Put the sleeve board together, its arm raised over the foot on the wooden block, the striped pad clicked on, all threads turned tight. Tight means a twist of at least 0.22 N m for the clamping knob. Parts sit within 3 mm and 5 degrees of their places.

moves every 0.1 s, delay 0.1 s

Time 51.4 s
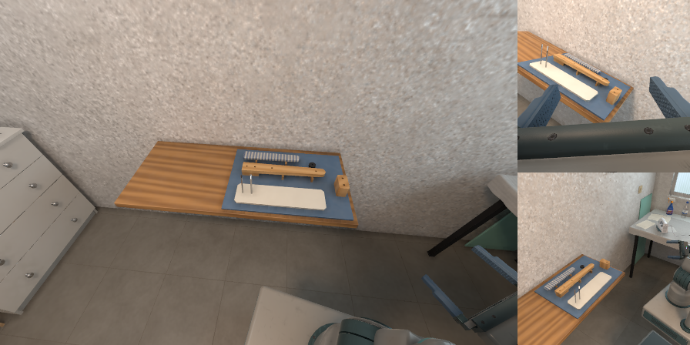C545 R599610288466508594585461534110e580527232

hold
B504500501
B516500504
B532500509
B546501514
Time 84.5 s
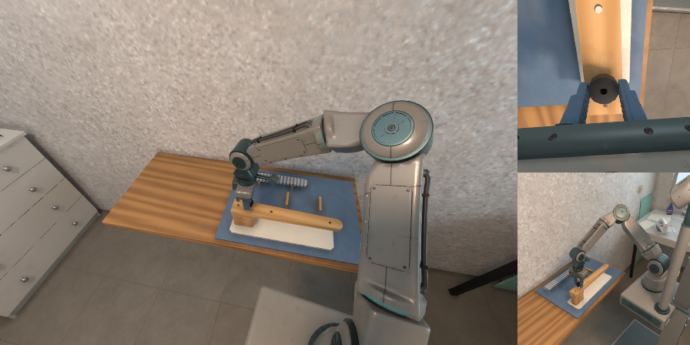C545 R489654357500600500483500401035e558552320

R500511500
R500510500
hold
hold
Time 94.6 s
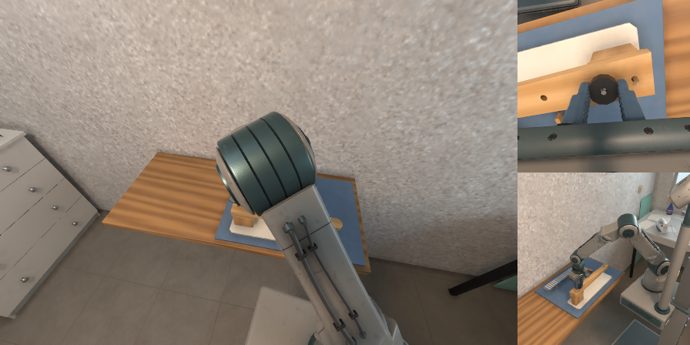C546 R490658357500600501407499538032e500541291

R500501498498558499500
R500501498498560499500
R500501498498560499500e477513492
R499501498498560499500
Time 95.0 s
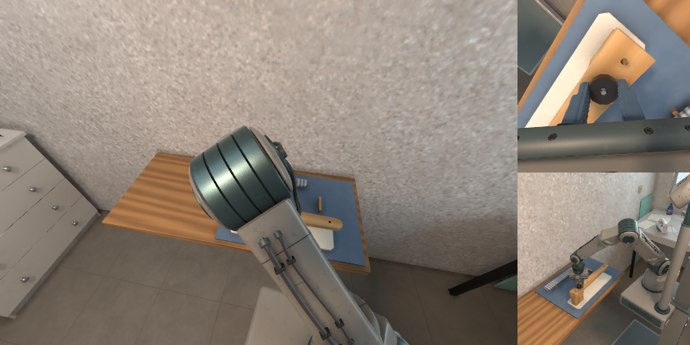C546 R490658357500600501457499590032e493544288

R499501498498560500500
R499501499498558500500
R499501499498545500500e483514496
R500501499498530500500
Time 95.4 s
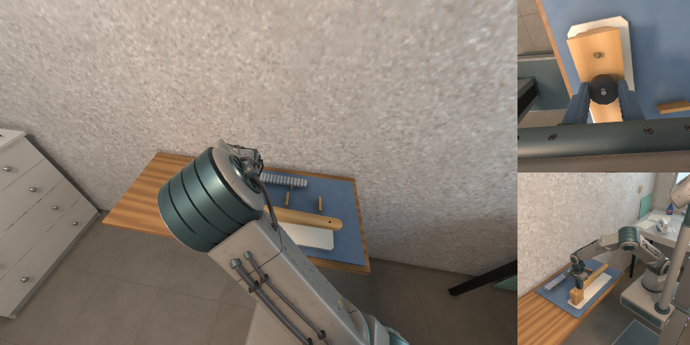C546 R490658357500600502538498593032e484549284

R500501499498522500500
R500501499498520500500
R500501500498520500500
R500501500498522500500
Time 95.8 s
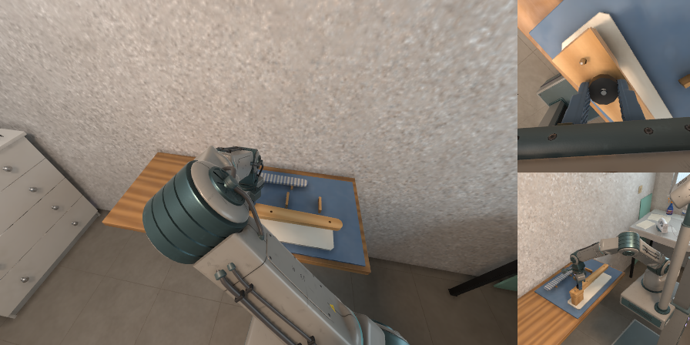C546 R490658357500600501569499573032e480552283

R500502500498535500500
R500502500499546500500e485516497
R500502500499535500500
R500502500499516500512
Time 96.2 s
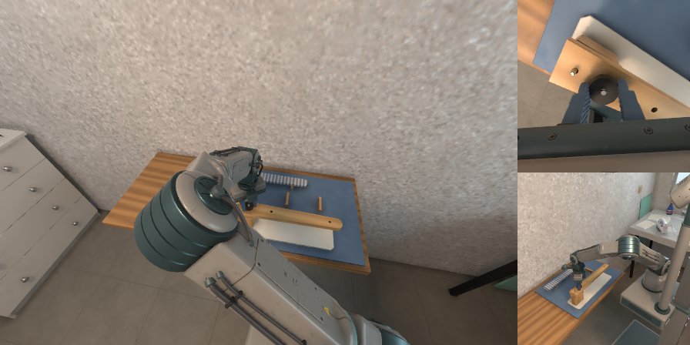C545 R490658357500600501594499534032e476556282

hold
hold
R501500500
R501499500500495501500
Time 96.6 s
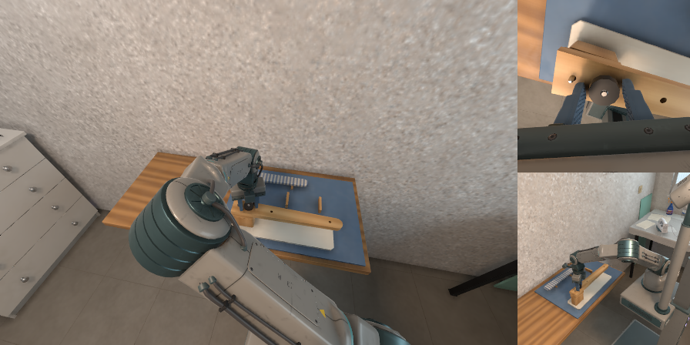C546 R490658357500600500598500521044e475558281

R501499500500476501500
R500500500500455501500
R500499500500443501500e516485506
R500499500500440501500
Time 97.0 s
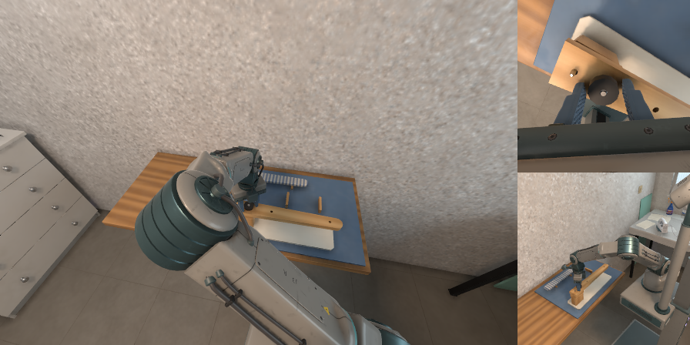C546 R490658357500600500587500549044e478554283

R500500500500440500500
R500499500500440501500
R500499500500440501500
R500499500500439501500
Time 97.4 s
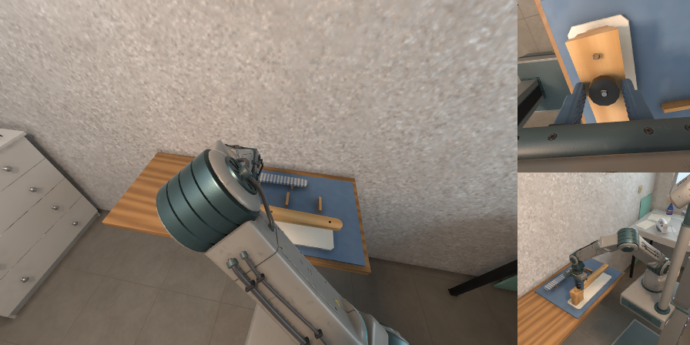C546 R490658357500600500522500598044e486549286

R500500500500439501500e519490507
R500499500500440501500
R500499500500440501500
R500499500500440501500
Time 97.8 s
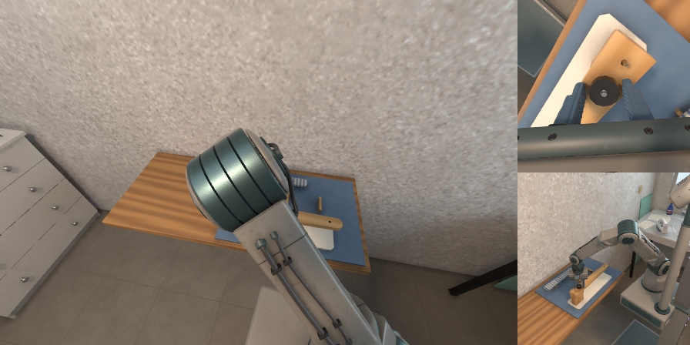C546 R490658357500600500442500581044e494544289

R501500500500440501500
R500500500500440501500
R500499500500440501500e516494508
R500499500500440501500
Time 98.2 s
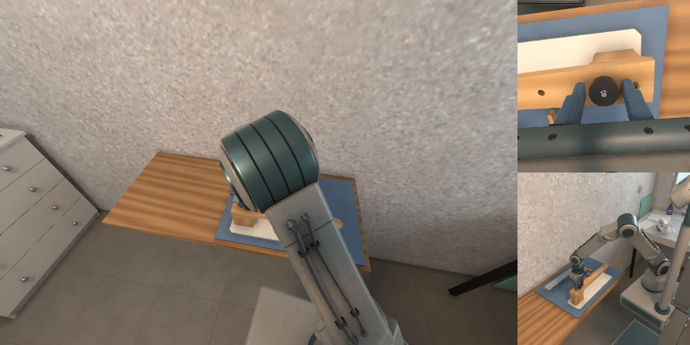C546 R490658357500600500401500511044e502541293

R500500499500440501500
R500500500500440501500
R501500500500440500500
R500500500501440500500
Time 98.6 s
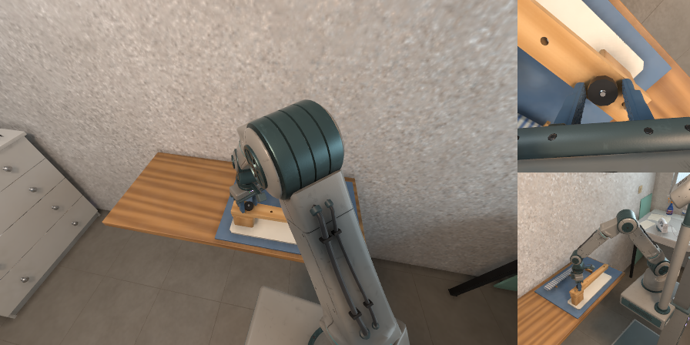C546 R490658357500600500425500434044e509539296

R500500500500440501500e515498506
R500499500500440501500
R500499500500440501500
R500499500500440501500
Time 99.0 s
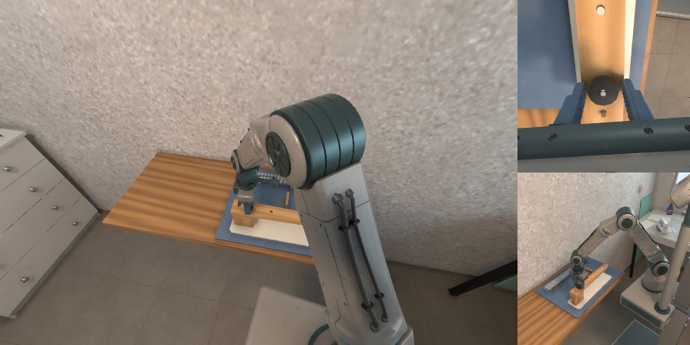C546 R490658357500600500499500400044e516538299

R501500500500440500500
R501500500500443500500
R500500500500463501500
R500500500500485501500
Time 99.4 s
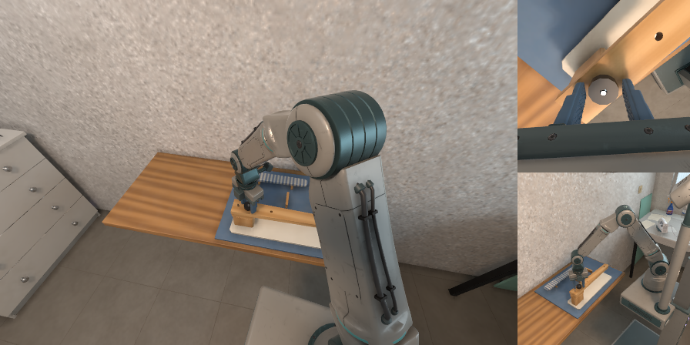C546 R490658357500600500573499431044e523538303

R500500500
hold
hold
R501499500
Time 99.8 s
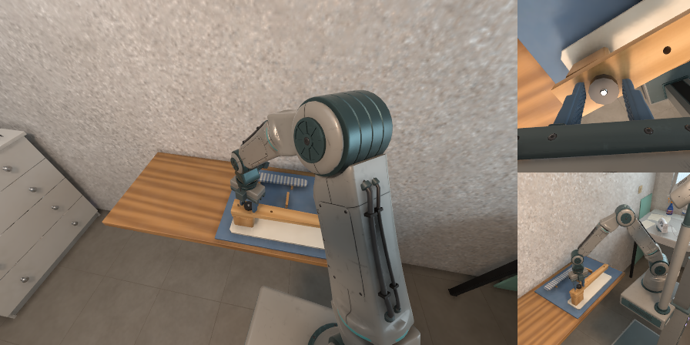C546 R490658357500600500581500442044e525539303

R500499500500500500460
R500499500500500500460
R500499500500500500466
hold
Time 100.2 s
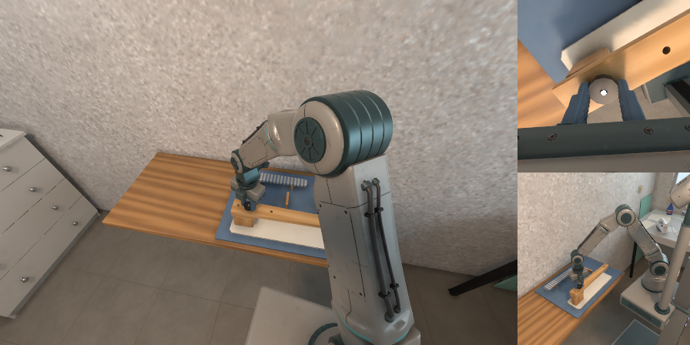C546 R490658357500600500581500442033e525538303

R500499500500504500500
R500500500500523500500
R500500500500545499500e484499492
R500500500500558499500
R500500500500560499500
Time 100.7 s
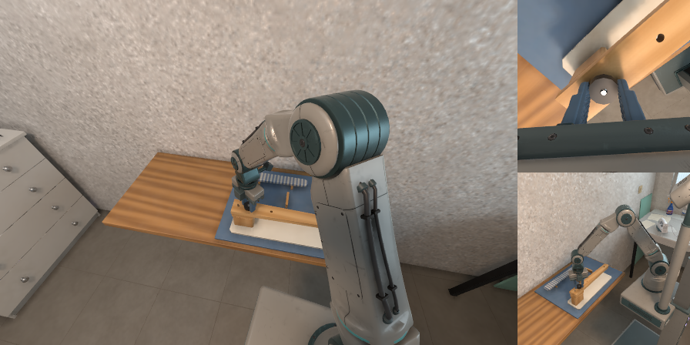C546 R490658357500600500560500420033e522538302

R500500500500560499500
R500500500500560499500
R500500499500560499500e481502491
R500500499500560499500
